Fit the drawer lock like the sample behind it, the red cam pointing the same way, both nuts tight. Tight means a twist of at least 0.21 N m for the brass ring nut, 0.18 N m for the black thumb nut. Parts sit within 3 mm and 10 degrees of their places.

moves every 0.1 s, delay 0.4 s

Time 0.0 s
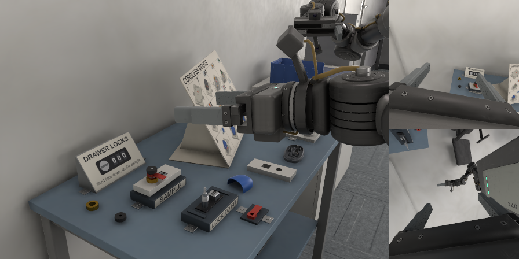C523 R583542499478513403597495477110e647564595 L504547379414516549550510586110e599568305

hold
R500502500 L500501500
R500506500e500506500 L500506500e500506500
R500512500e500512500 L500512500e500512500
R500518500e500518500 L500518500e500518500
R500522500e501521500 L500522500e501523501
R500526500e502524499 L500526500e502527502
R500525500e501524499 L500525500e502526502
R500522500e501522500 L500522500e501523501
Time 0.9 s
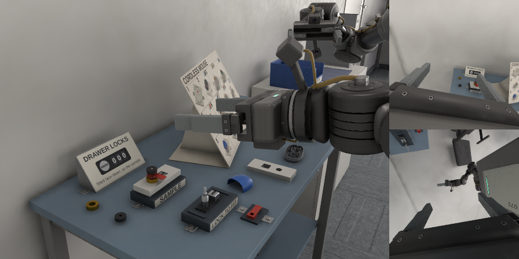C523 R583545499478513403597495477110e647566595 L504550379414516549550510586110e600570305

R500521500e500520500 L500521500e500521500
R500520500e500520500 L500520500e499520499
R500520500e500521500 L500520500e499520499
R500521500e500522500 L500521500e500521500
R500520500e500521500 L500520500e500520500
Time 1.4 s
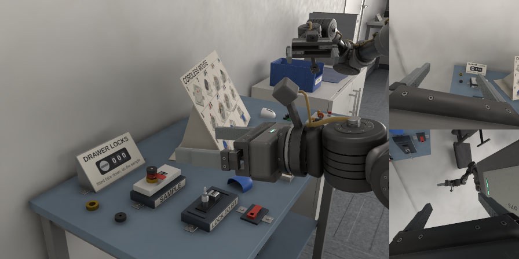C523 R583558499478513403597495477110e648578595 L504563379414516549550510586110e600583306

R500521500e500520500 L501521500e500521500
R500521500e500521500 L501521500e500521499
R500522500e500522500 L500522501e500522500
R500521500e500521500 L500520501e499520500
R500520500e500520500 L500520500e500520500
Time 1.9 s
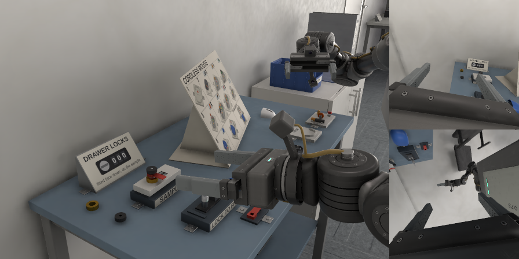C523 R583569499478513403597495477110e648589595 L504574379414516549550510586110e600594306

R501520500e500520500 L500520500e500520499
R501520500e500520500 L500520500e500520499
R500518500e499520501 L500518500e498518498
R500513500e497517501 L500513500e496513496
R500507500e497510501 L500507500e497506497
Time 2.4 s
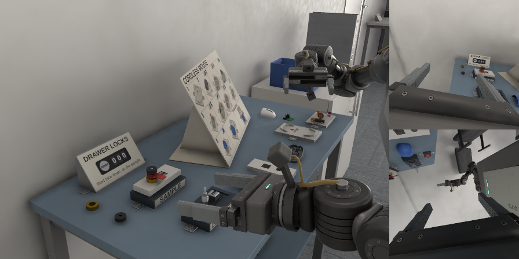C523 R583581499478513403597495477110e648602595 L504586379414516549550510586110e600607306

hold
hold
hold
hold
hold
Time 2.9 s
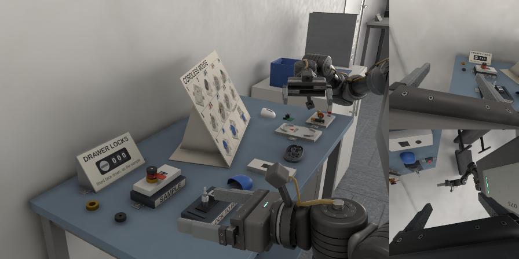C523 R583587499478513403597495477110e647609595 L504592379414516549550510586110e599613305

R499500503503501500500
R497499506507501500500
R494499511512502500500
R492499515517503499500
R491498518520503499500
R490497520522503499500
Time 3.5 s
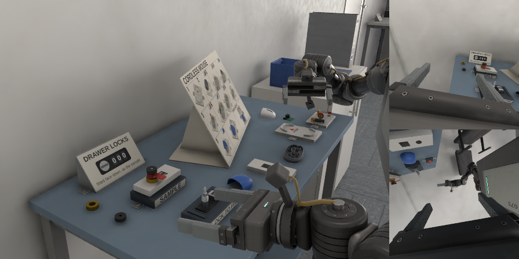C523 R582587499478514404597495477110e647608595 L504592379414516549550510586110e599613305

R490497521522504499500
R490497522523504500500e476456504
R490497521523504500500e481450503
R490497521522504500500e483448502
R490496522522504500500e485449498
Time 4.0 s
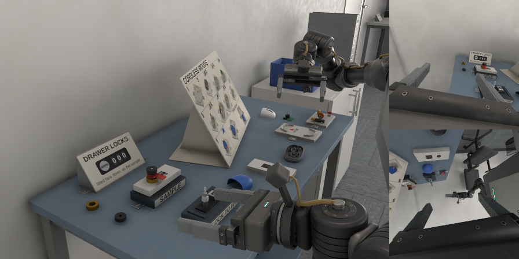C523 R578586507474542413596502472110e638593600 L504592379414516549550510586110e599613305

R490496523522504500500e485450494
R490495523523504500500e486449493
R490495523523504500500e492444490
R490494522522504500500e499440488
R490493523522504501500e502440485
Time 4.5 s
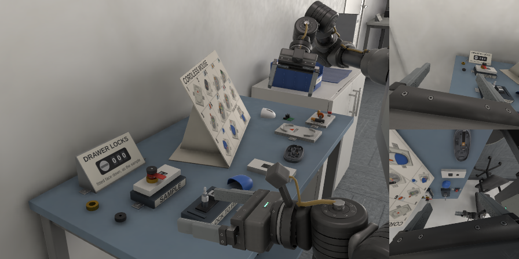C523 R573584520468575441594515468110e627563600 L504592379414516549550510586110e599613305

R491494523522504501500e502443481
R491494524522504501500e501445476
R491493523522504501500e500450475
R492493521520504501500e498456474
R494495517515503500500e498468478
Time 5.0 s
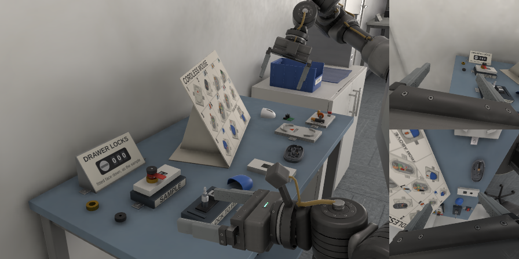C523 R567581532465591477591528470110e625533593 L504592379414516549550510586110e600613305

R496496511510502500500e499479485
R498498506505501500500
hold
hold
hold
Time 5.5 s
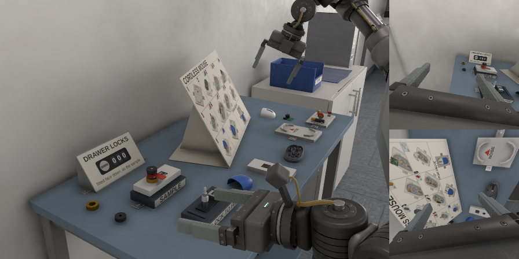C523 R563578542464593510589537475110e625514582 L504592378414516549550510586110e599613305

hold
L500500501501500500500
L500500504502501499500
L500499507503501498500e494500501
L500499509504502497500e491501502
L499499511505503497500e489502504
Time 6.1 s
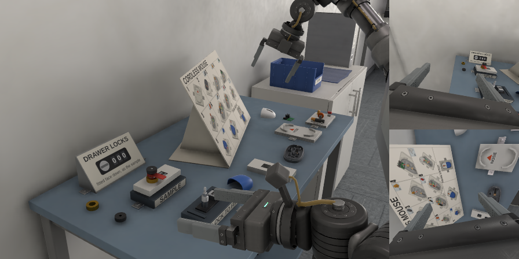C523 R563578543464592513589538476110e625513582 L504592379414516549550510586110e599613305

L499499513506503496500e488502503
L500499516508503495500e486502505
L500499518509504494500e485503505
L500500520510504493500e483504507
L500500523511505492500e482504508
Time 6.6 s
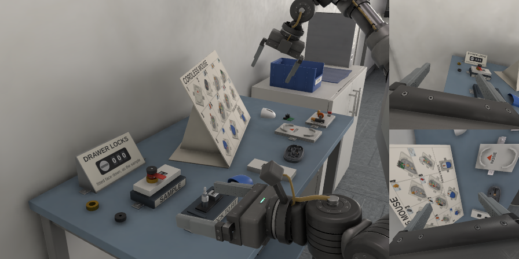C523 R563578543464592513589538476110e625513582 L503591383417516553554502584110e596613306

L501499525511505491500e479506510
L502499527512506490500e477506512
L503498529512506490500e477506512
L503498531512507489500e475504513
L504496533512508488500e473502515
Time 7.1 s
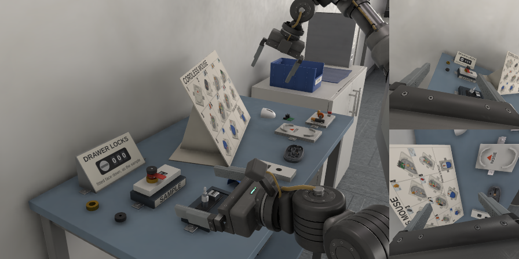C523 R563578543464592513589538476110e625513582 L504591395424516562559477578110e586616310

L505496535512508487500e471501516
L507494536511508486500e469499517
L508494537510509486500e468497518
L510493539509510485500e467495520
L512493543508511485500e465495524
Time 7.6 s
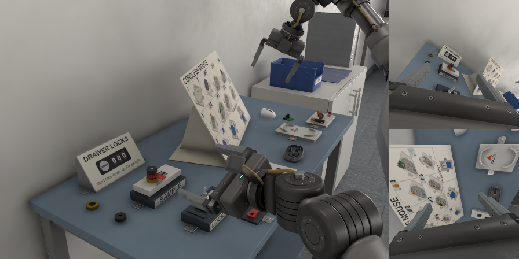C523 R563578543464592513589538476110e625513582 L505590412436516575560449562110e572618317

L516490549508512486500
L521488556509515486500
L527486562507517487500
L534484566505519488500e458491549
L541482567503521490500e459484551
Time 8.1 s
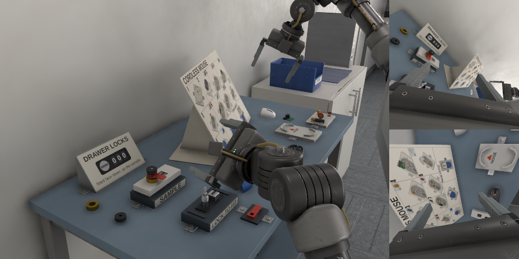C523 R563578543464592513589538476110e625513582 L510586431452518586553428544110e558616326

L546483563500521491500e461477553
L552485559496521492500e462470555
L555489554493520494500e467463555
L558493550490519496500e470456554
L558499543488517498500e477451555
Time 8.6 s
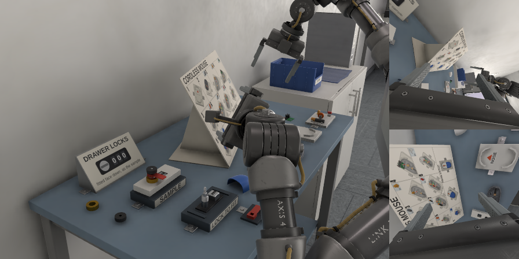C523 R563578543464592513589538476110e625513582 L530578467491516598545413519110e533610356

L556505536485515500500e482448553
L553511529483513502500e488443551
L547517522481511504500e494440548
L540522516480508505500e499442543
L532526511480505507500e505441540
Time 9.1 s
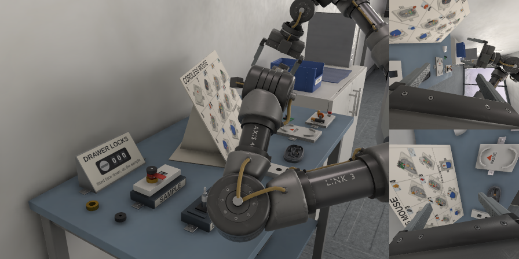C523 R563578543464592513589538476110e625513582 L556576489520532593545413520110e521592379

L524528506480503509500e510442537
L515528502480500510500e515443535
L507528498481498511500e519447532
L499528495483496513500e522449529
L493525492484495513500e524453525
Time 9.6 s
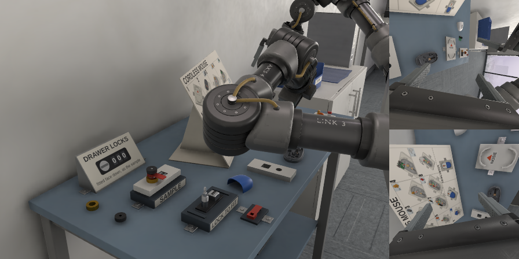C523 R563578543464592513589538476110e625513582 L578588499527566570558431544110e520556407

L487521491485493513500e526457523
L482517490487492513500e527462521
L479514490488492513500e527465519
L478511489490492513500e526469516
L478507489492492512500e525473514
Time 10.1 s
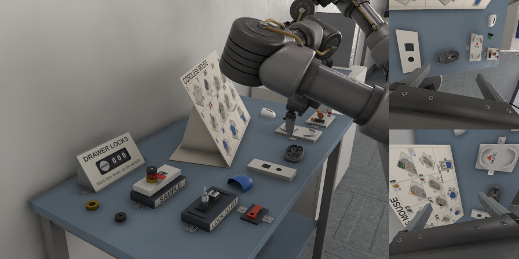C523 R563578543464592513589538476110e625513582 L578601497509587549565458563110e528535419

L479504490493492511500e523477512
L480501491494493510500e521481511
L482500492495494509500e519485509
L485499493496495507500e515488506
L488499495497496505500e512491505
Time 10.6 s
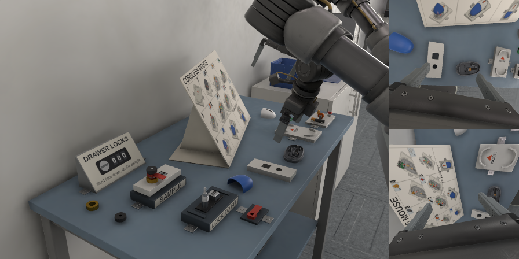C523 R563578543464592513589538476110e625513582 L566607492480593530560487579110e544516429

L491499496499497504500e509493504
hold
L499500499500499501500
hold
hold
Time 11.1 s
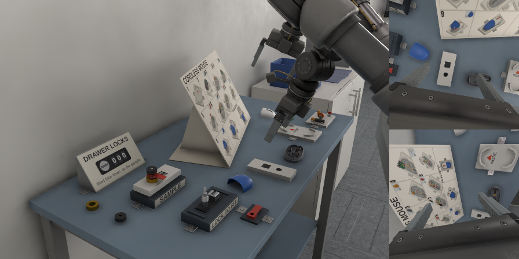C523 R563578543464592513589538476110e625513582 L558607488467592522553499584110e551510432

L500505499500500500466
L499512497
L498523494
L498532493
L498537493
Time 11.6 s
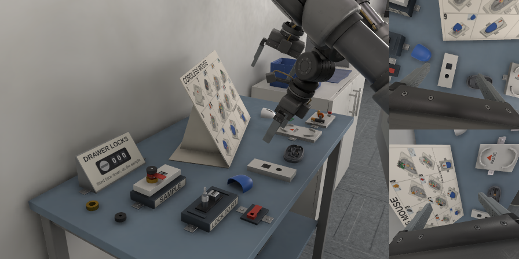C523 R563578543464592513589538476110e625513582 L558607488465591522553500585110e551510433

L499536494
L500527496
L500516498
L500507500
L500504500
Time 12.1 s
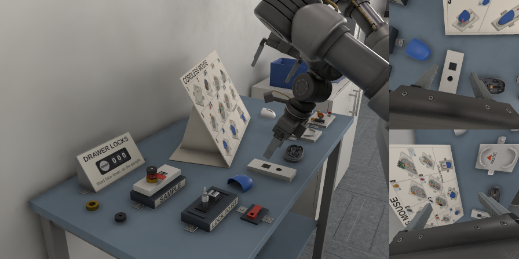C523 R563578543464592513589538476110e625513582 L557623485466591522553500585076e546521438

hold
hold
L500500500
hold
hold
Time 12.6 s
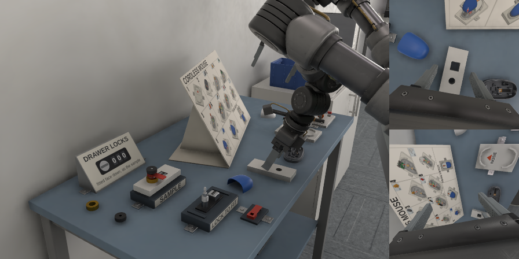C523 R563578543464592513589538476110e625513582 L557628485466591522553500585076e545525440

L500503500
L501507500
L501512500500501500500
L500514501e501509507
L499513500
L500508500
L500504500
hold
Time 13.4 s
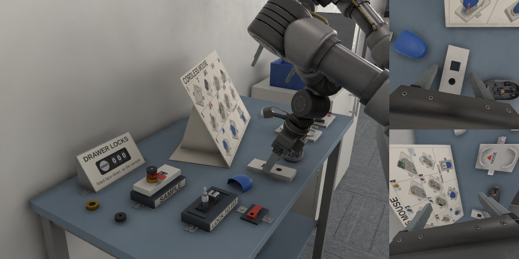C523 R563578543464592513589538476110e625513582 L557631485466591522553500585076e545527442

hold
hold
L500500499500500500460
L500500499500500500460
L500500500500500500460
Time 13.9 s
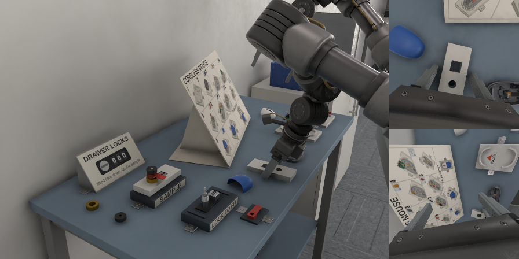C523 R563578543464592513589538476110e625513582 L557635485466591522553500585076e545530443

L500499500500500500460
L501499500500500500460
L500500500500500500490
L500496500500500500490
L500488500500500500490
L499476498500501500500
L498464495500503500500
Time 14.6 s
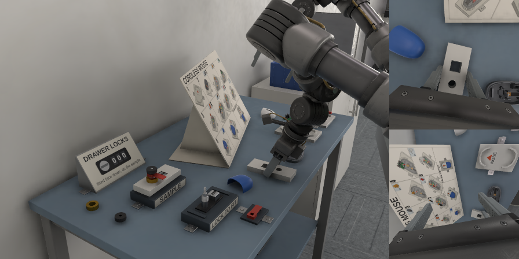C523 R563578543464592513589538476110e625513582 L557635485466591522553500585053e545530443

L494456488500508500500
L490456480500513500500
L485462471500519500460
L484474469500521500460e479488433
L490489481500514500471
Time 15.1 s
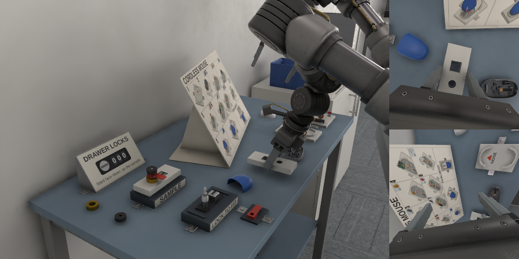C523 R563578543464592513589538476110e625513582 L557626484466591522555500583054e545523438

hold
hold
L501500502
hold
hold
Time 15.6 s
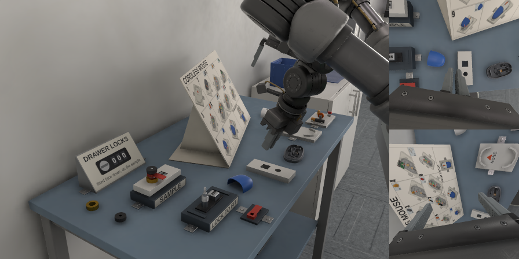C523 R563578542464592513589538476110e625513582 L550610472474591532577500564000e537513410

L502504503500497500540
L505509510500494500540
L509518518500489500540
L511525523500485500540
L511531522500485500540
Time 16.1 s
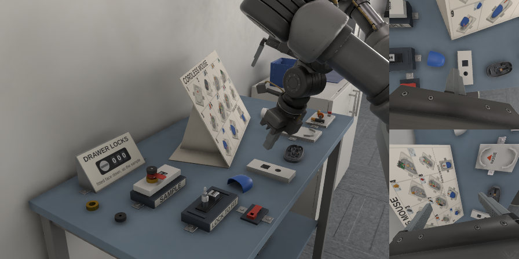C523 R563578543464592513589538476110e625513582 L550610472474591531577500564000e537513410

L509531518500488500537
L506524510500493500500
L502515504
L500508500
L500505500
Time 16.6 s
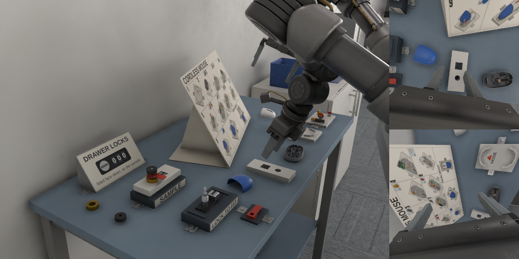C523 R563578543464592513589538476110e625513582 L555622482468591525561500579061e543521434

hold
L501501500
L501500500500499500500
hold
hold
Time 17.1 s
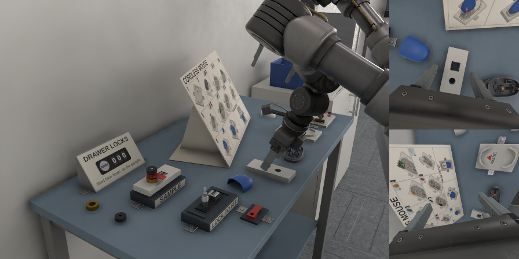C523 R563578543464592513589538476110e625513582 L556628484467591523557500582076e544525438

hold
L500503500
L500507500
L500512500
L499514499e499509506
L500513499
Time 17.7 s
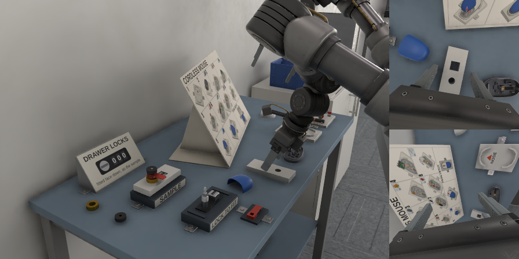C523 R563578543464592513589538476110e625513582 L556628484466591523557500582076e544526439

L500509500
L500504500
hold
hold
L500500500500500500460
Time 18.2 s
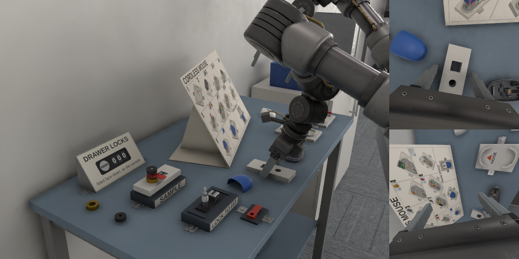C523 R563578543464592513589538476110e625513582 L556634484467591523557500582076e543530442

L500500500500500500460
L500500500500500500460
hold
L500500499500500500460
L500500499500500500490
L500496500500500500490
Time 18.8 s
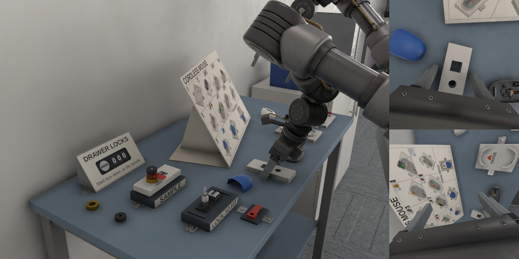C523 R563578543464592513589538476110e625513582 L556635484466591523557500582060e543530442

L500489500500500500490
L499477498500501500500
L498464495500503500500
L495456489501507500500
L491455482500513500500
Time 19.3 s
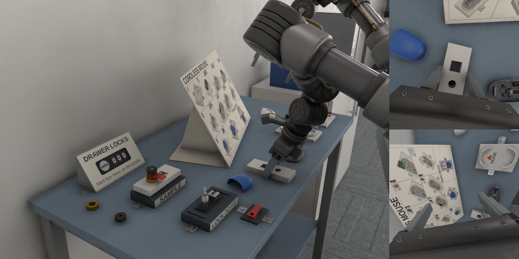C523 R563578543464592513589538476110e625513582 L556633484467591523557500582053e543529441

L486462473500518500500e484476435
L482471465500523499500e478490422
L480483459500527499500e473505412
L478493455500530500500
L478500454500531500500
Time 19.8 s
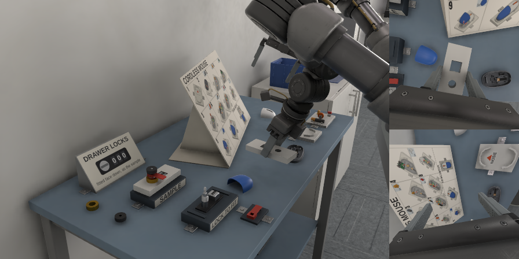C523 R563578543464592513589538476110e625513582 L553614478470591527568500574053e541517426

L479504456500530500500
L484504465500524500500
L490503478500515501500
L495501489500509501500
L497500495
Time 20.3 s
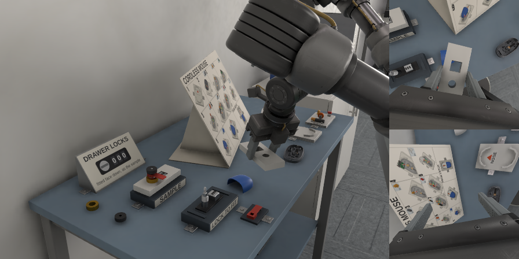C523 R563578543464592513589538476110e625513582 L541609454490591539596499527053e528525373

L498500497500502500500
hold
L499500499500501500500
hold
hold
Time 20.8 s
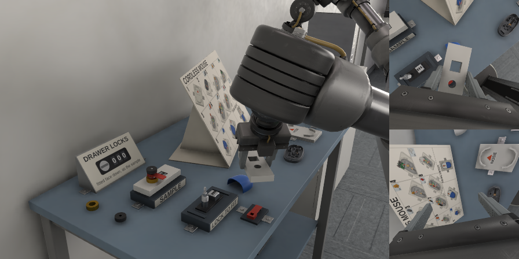C523 R563578543464592513589538476110e625513582 L538610448495591541599500511053e528531361

hold
hold
hold
L495500498499504500500
L488501495499510500500e502503493
L477502492498519500500
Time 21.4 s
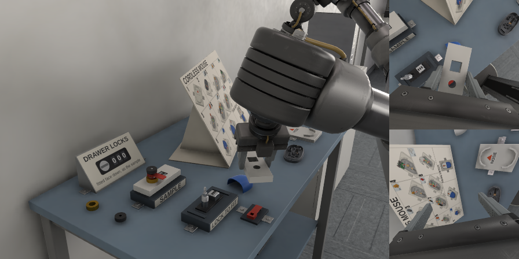C523 R563578543464592513589538476110e625513582 L538610447496591541600500510053e528531360

L468503489498527500500
L461504486499531500500
L459504486501531500500
L464505488502527500500
L471507490502521500500
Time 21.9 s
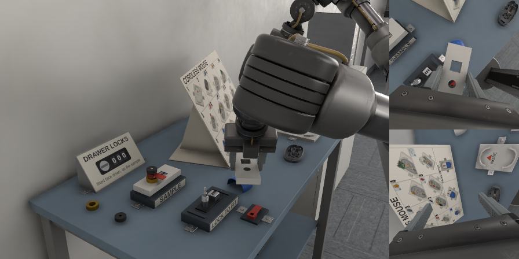C523 R563578543464592513589538476110e625513582 L531611445504592539599500490053e529533358

L482511494501512501500
L491514497500505501500
L496512499
L499507499
L500504500500500500500
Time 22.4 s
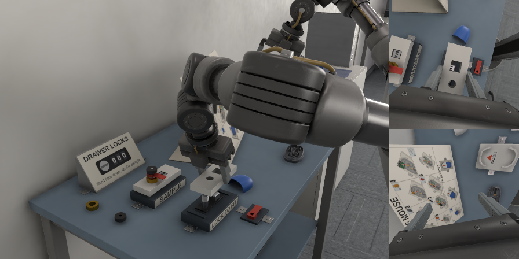C523 R563578543464592513589538476110e625513582 L513614438522591534584500446053e526537359

L501502500
L501501500
hold
L500500500
hold
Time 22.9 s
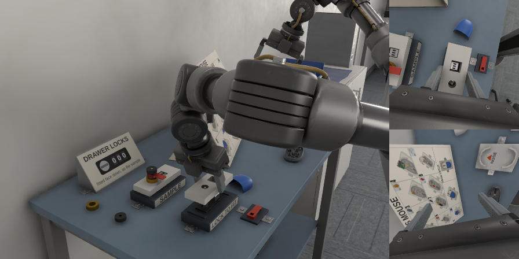C523 R563578543464592513589538476110e625513582 L512618438522591534583500445053e525540360

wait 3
L500501500500501500500
L500502500
L501506500
L501509500e499502501
L500512500
L500512500
L500513500
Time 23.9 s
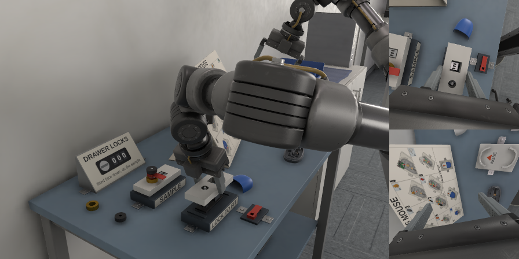C523 R563578543464592513589538476110e625513582 L512619438523591534583500444053e525540360

L500512500
L500509500
L500505500
L500502500
hold
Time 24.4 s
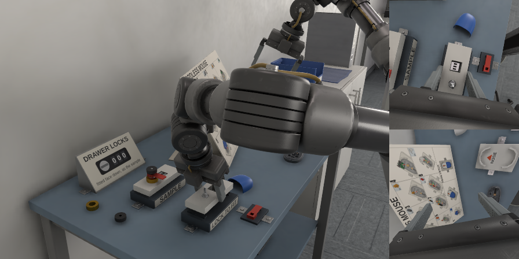C523 R563578543464592513589538476110e625513582 L512625438523591534583500444053e524543361

hold
L500501499500500500515
hold
L500500500
L500500500
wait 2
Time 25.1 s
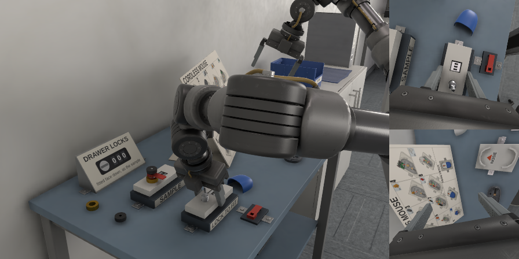C523 R563578543464592513589538476110e625513582 L512628438523591534583500444053e524544361

hold
L500499500
L500495500
L500488500
L499477500500499500500
L497464500500498500500
L488460501498493500500
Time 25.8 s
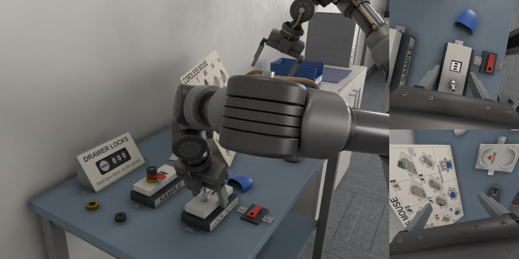C523 R563578543464592513589538476110e625513582 L512628438523591534583500444068e524544361

L474465502496485501500
L460477503495477502500
L448487503496470502500
L440494503497465503500
L439499503498464503500e495500522
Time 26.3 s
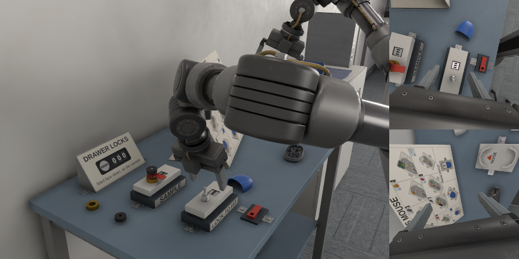C523 R563578543464592513589538476110e625513582 L509614438521592534585500448068e526537360

L438500503499464503500e494504524
L437500503501464504500e492509526
L438502503504464504500e492513523
L439505503506464504500e492517524
L443514502507466504500
